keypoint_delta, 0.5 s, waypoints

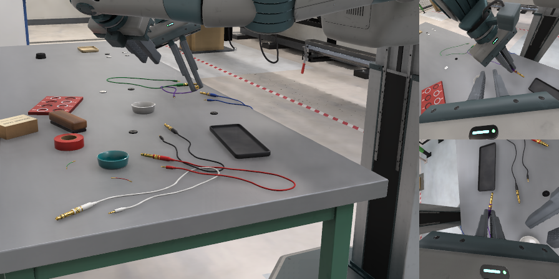R -30 303 1322, 40 88 -26, -92 37 -14, 7. L -137 233 1304, 35 61 72, 90 -1 -43, 23. Base. Camera 387, 0 32 95, 100 -1 0

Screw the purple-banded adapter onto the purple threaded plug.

R604505362406540557418520555 L528471446482513502486563434 B500500500
